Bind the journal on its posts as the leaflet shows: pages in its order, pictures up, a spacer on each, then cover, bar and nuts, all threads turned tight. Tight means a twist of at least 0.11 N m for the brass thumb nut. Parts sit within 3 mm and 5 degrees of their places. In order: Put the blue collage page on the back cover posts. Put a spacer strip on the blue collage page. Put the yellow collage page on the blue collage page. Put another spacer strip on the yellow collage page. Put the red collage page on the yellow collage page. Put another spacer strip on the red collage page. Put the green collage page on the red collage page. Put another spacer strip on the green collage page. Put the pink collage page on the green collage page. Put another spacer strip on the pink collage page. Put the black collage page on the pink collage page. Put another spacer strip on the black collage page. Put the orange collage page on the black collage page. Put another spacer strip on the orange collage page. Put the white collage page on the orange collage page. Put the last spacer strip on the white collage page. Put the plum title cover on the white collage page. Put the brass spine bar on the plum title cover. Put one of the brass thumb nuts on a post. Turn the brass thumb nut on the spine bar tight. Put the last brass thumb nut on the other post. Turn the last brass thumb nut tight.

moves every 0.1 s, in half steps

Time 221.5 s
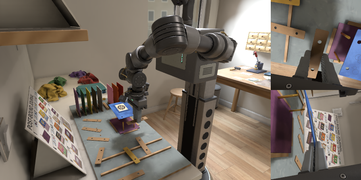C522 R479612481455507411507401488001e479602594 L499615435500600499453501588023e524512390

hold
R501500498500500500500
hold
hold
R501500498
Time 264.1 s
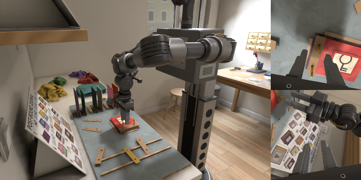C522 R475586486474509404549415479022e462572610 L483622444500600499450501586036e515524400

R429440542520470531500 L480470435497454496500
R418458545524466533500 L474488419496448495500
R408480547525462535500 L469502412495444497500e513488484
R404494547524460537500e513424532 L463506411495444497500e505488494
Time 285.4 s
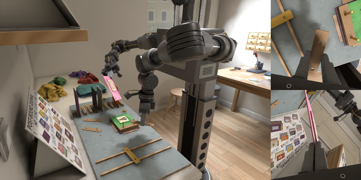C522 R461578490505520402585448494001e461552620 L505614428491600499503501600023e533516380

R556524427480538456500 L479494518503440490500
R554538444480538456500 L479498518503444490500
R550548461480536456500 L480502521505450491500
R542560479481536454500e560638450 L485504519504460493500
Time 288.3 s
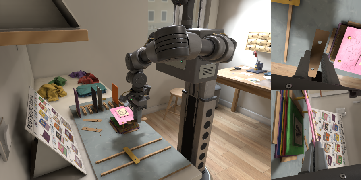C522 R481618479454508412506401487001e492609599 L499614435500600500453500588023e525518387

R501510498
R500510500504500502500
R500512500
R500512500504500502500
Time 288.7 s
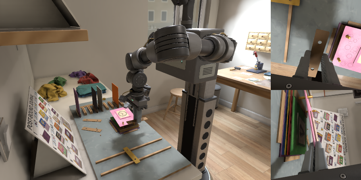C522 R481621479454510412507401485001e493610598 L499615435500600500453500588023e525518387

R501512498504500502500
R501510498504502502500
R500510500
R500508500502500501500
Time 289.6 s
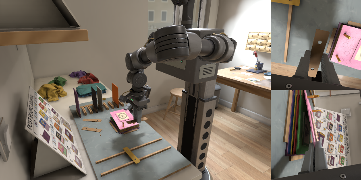C522 R481623479453512412509402482001e493610598 L499615435500600500453500588023e525518387

hold
R500500500
hold
hold
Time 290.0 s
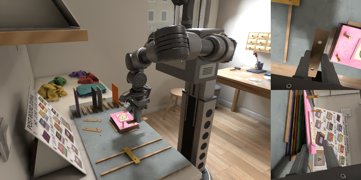C522 R481623479453512412509402482029e494610598 L499615435500600500453500588023e525518387

hold
L499500502
R500498504 L495502506
R500496513 L488504514
R499494524 L476508528501500498500e474500532
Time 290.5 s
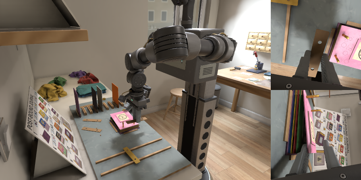C522 R481623479453512412509402482029e493610599 L498615435500600500453500588023e524519388

R498488530 L466512539e466506543
R498474526500496504500e484478526 L462514543501498498500
R499458515499492511500e476472521 L462516543
R502440501501486521500 L469516534
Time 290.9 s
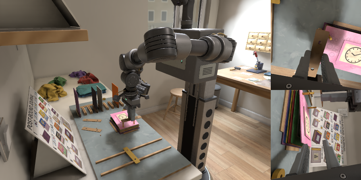C522 R480618485455510411512402483029e491606604 L490618444502600501452500588023e517520397

R506434492501482528500 L479518523
R507442490500482527500 L489514512
R505460494499486520500 L495510506500500500500
R504480497
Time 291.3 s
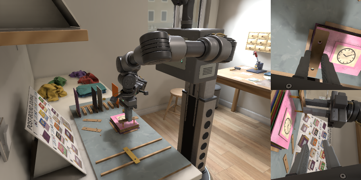C522 R481607483464504407531406484029e485601606 L487621447501600501452500588023e515523401

R503492499500498504500
hold
hold
hold
L500502500
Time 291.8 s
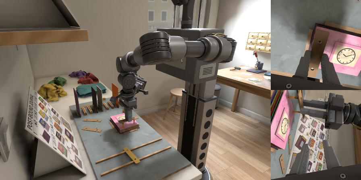C522 R482606483465503406533407485029e484600606 L487621448502600501452500588023e515523401

L500506500
L500510500
L500510500
L500510500
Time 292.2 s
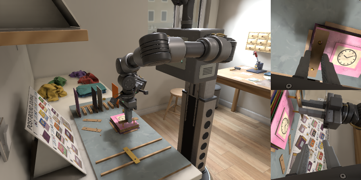C522 R482606483465503406533407485029e484600606 L487622448502600501452500588023e514524401

L500510500
L501510498
R500500500 L501510498
L502512501
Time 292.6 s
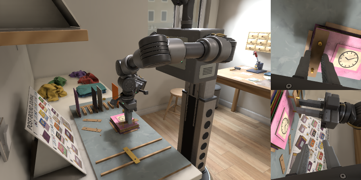C522 R482606483465503406533407485029e484600606 L487624447502600501452500588023e514526401

L502512501
L500510500
L498510499
L500510500
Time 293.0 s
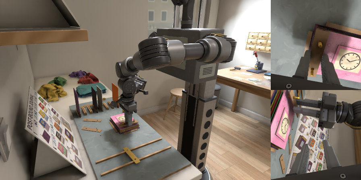C522 R482606483465503406533407485029e484600606 L487627447502600501452500588023e514528402

L500512500
L500512500
L500512500
L500510500
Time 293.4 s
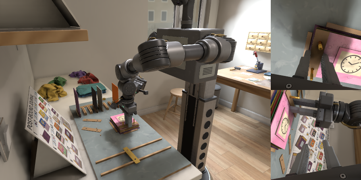C522 R482606483465503406533407485029e484600606 L487629447502600501452500588023e514530402

L500510500
hold
L500500500500500500500
hold
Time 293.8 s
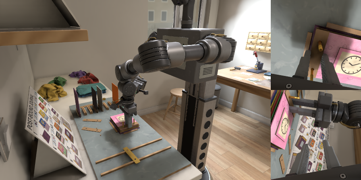C522 R482606483465503406533407485029e484600606 L487630447502600501452500588023e514530402

hold
hold
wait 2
R500500500500500500493 L500500500500500500510
L502500501500500500508
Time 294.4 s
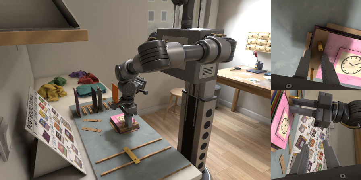C522 R482606483465503406533407485029e484600606 L487630447502600501452500588023e514530402

hold
hold
R500498500 L500498500
R503486499500496504500 L500490500
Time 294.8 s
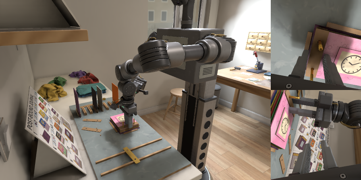C522 R482606483465503406533407485022e484600606 L487630448502600501452500588031e514530402

R506470497500488509500 L501478498
R507444495500476518500 L505462494
R505422494501466525500 L512452486
R494410499501458532500 L526450468499500502500
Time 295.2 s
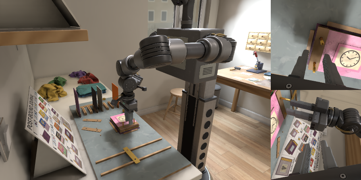C522 R483598483475500403542410489022e476591609 L488624447502600501452500588031e515525400

R480410508503454538500 L540456453499502502500
R460422520505452539500 L546466447499502502500
R443438531507452539500 L543474452
R425458544508456540500 L530484468
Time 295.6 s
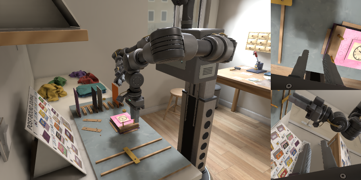C522 R476580486511501401567426506022e463565616 L497615437500600500453500588031e524519389

R415476555510458541500 L516494486
R407490562513462540500e487422516 L506498497
R403502565513466540500e487438504
R405514566512468542500e483448493
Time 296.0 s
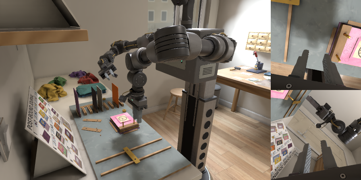C522 R458577498534515407582447521022e461549620 L499614435500600500453500588031e526518387

R407520567512470542500e482452486 L500500500499500502500
R404528567513474545500
R405532566513476545500
R408540565513478545500 L500500500
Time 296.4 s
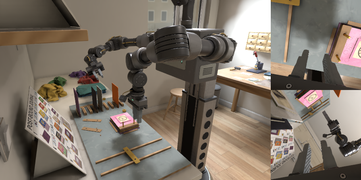C522 R439582511543534416589470534022e456541617 L499614435500600500453500588031e525518387

R410544564512478547500
R428552548511480544500
R444554530510484541500
R468546510508490529500
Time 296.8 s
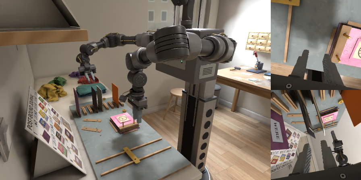C522 R424592521541552425589495545022e451533608 L499614435500600500453500588031e525518387

R488532498505494516500
R498518495
hold
R501500498
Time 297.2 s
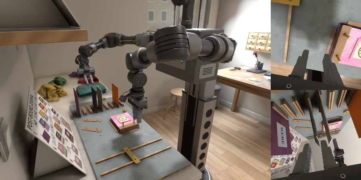C522 R422597521539557427588500547022e450534606 L499614435500600500453500588031e525518387

hold
hold
hold
R505504496
R508510488
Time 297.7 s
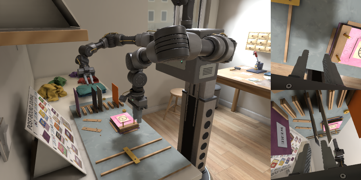C522 R423596521539557427588500547022e450534606 L499614435500600500453500588031e525518387

R513516480
R513520475
R513520475
R514518478
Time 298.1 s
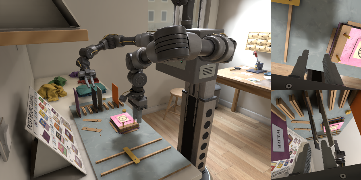C522 R425601516539557428588500547022e449536604 L499614435500600500453500588031e525518387

R510510485e496500495
R505506491
hold
hold
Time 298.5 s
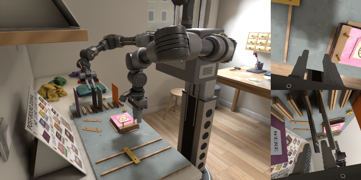C522 R427602514539557427588500547022e449537603 L499614435500600500453500588031e525518387

hold
R500500500499500502478
hold
hold
R502498501
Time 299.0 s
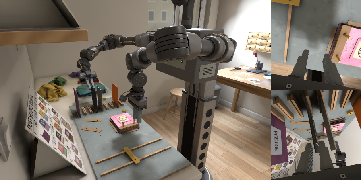C522 R426602514538557427588501547006e449537604 L499614435500600500453500588031e525518387

hold
hold
R502498501
R502490501
R503478499501500498500
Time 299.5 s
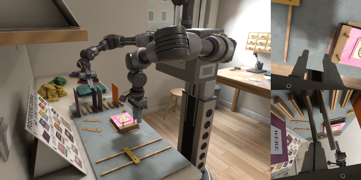C522 R426602514538557427588501547001e449537604 L499614435500600500453500588031e525518387

R504460493499502497500
R505446482497506496500
R512438459493516492500
R520436436488524489500
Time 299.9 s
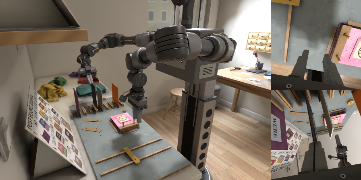C522 R427592510535554424591500542001e450535607 L499614435500600500453500588031e525518387

R533442416483530485500
R541446404481534481500
R552452403480536478500e504532502
R560456405479536476500
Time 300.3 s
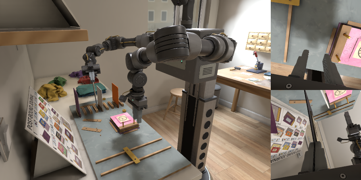C522 R435581492523541412597492521001e452541609 L499614435500600500453500588031e525518387

R571466411478534473500
R579478417478534468500
R585492427478534464500
R588504440477534461500e502574470
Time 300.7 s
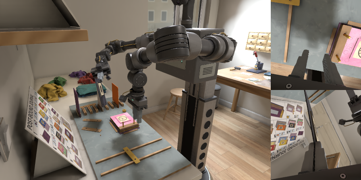C522 R450576475507525403596473500001e451551604 L499614435500600500453500588031e525518387

R586518457477534457500e512590468
R580528472477532454500e525606470
R572538488478532450500e540618476
R560544502478532450500e553620480
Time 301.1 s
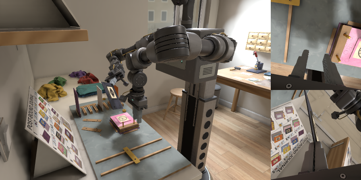C522 R465580468492511401584447487001e455571598 L499614435500600500453500588031e525518387

R549548514480530451500e568618490
R541552521481528450500
R533558528482528448500
R526562536482528448500
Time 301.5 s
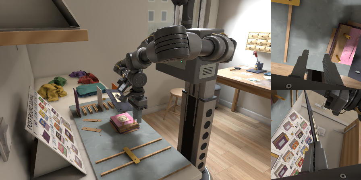C522 R475592472472504404552417481001e470593598 L499614435500600500453500588031e525518387

R522572541482526448500
R518576543484526449500
R514572534486522457500
R512562520489518465500e551532502
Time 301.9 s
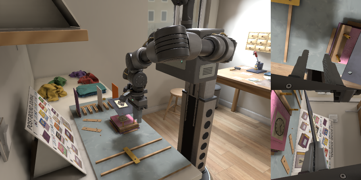C522 R479606480458506410517403485001e487605602 L499614435500600500453500588031e525518387

R508544506493512478500
R505526498
R502512496499502497500
hold
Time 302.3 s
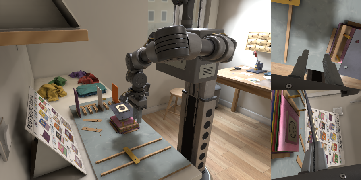C522 R480613481454508412506401488001e491608601 L499614435500600500453500588031e525518387

hold
hold
R503500499
R502504496
R503506495
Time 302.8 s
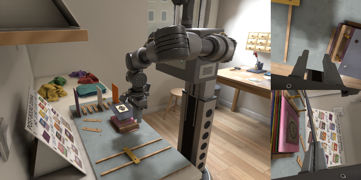C522 R480613481453508412506401488001e492608600 L499614435500600500453500588031e525518387

R503508495
R504508493501500503500
R504510493
R503510495
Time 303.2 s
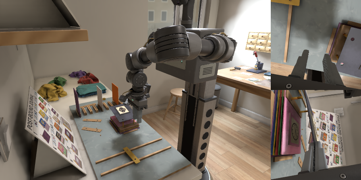C522 R480615479453508412507401488001e493609599 L499614435500600500453500588031e525518387

R501512498
R502512501
R502512501
R500512500
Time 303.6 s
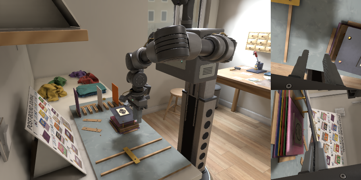C522 R481617479453508412508401487001e493610599 L499614435500600500453500588031e525518387

R500512500
R500512500502500501500
R500512500
R500512500502500501500
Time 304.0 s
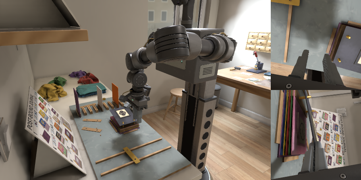C522 R481620479453508412508401487001e494610599 L499614435500600500453500588031e525518387

R500512500502500501500
R501510498
R501510498502500501500
hold
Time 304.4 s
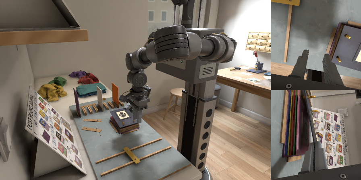C522 R481622479453509412508401486001e494610598 L499614435500600500453500588031e525518387

hold
R500500500
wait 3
R500500500500500500520
hold
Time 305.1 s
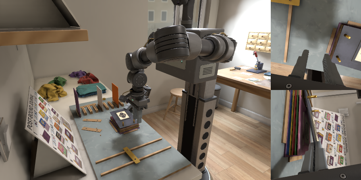C522 R481623479453509412509401485001e494610598 L499614435500600500453500588031e525518387

hold
hold
hold
hold
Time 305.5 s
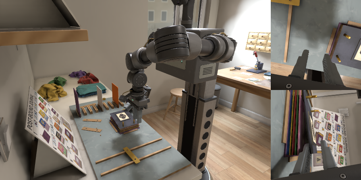C522 R481623479453509412509401485021e494610598 L499614435500600500453500588031e525518387

R500498504 L503498495
R501498512 L507496483
R501494521 L513492462
R500490527 L521488439e547482457
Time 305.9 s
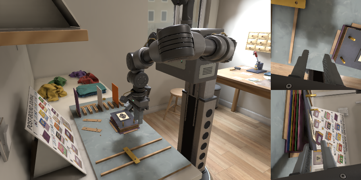C522 R481622482453509412509401485021e494609600 L500613430500600500453500588031e528518384

R498478526502498505500 L526486423
R499462515502496514500 L529486418
R500446500504490527500e474480507 L525488430
R503436486508486540500e463478497 L518490448
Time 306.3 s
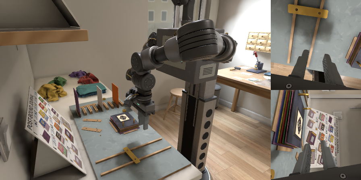C522 R481615484456506411518403484021e491606604 L505611416499600500453500588031e541515374

R502432479510482550500 L508494471
R503434477510480555500
R503434481509480556500 L501500498
R502438483509480556500
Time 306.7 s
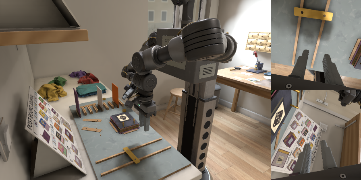C522 R481600479468498405559421482021e483601604 L506610412500600500453500588031e544514372

R501440485510478555500
R498444486510476555500
R497446489508476554500
R495446493508476554500
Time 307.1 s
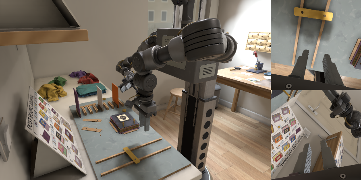C522 R481589477485495401586451490021e472590604 L506610412500600500453500588031e544514372

R494450495511474553500e438418506
R490452497511472553500e440408507
R485454499512472551500
R481456502512472551500
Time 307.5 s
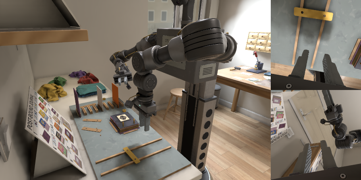C522 R478579476505501400599486505021e460573606 L506610412500600500453500588031e544514372

R479460505513470549500
R476464508513468549500
R471468512515466549500
R463472515515466549500
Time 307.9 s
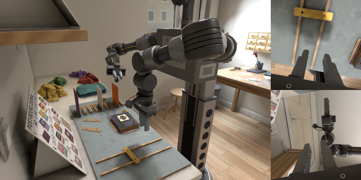C522 R474573478522514403596515524021e454556607 L506610412500600500453500588031e544514372

R457476518516466547500
R452484523517466545500
R445492528520464544500
R440506532520464544500
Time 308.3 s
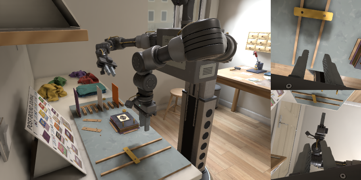C522 R464569482537534414578539549021e450541605 L506610412500600500453500588031e544514372

R435518534523462543500e479432462
R434532536523462543500e477432457
R433542537524462542500
R434556540524462542500
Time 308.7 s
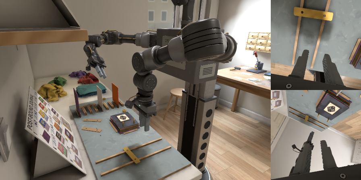C522 R451574490544558431548549572021e446528598 L506610412500600500453500588031e544514372

R436562541524462540500
R435572543526462541500
R435578543526462541500
R434584545525460542500
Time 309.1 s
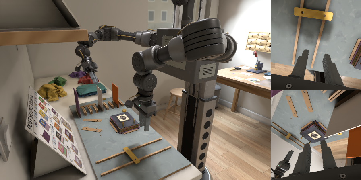C522 R438588499540579454514544589021e443519584 L506610412500600500453500588031e544514372

R433588546526460541500
R432590548528460542500
R433594551528460542500e495494436
R435596552525460542500e496502446
